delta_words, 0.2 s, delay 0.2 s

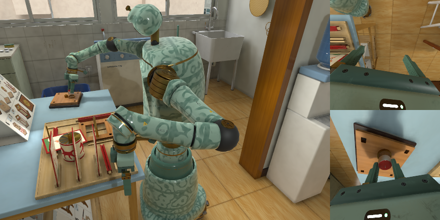R -633 632 1414, -19 97 -16, 64 0 -77, 36. L -112 541 535, -1 100 1, 15 1 -99, 110. Base. Camera 717, 1 48 88, 100 -2 0

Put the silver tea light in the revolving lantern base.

R down 5 tipaway 0 close 10 L right 0
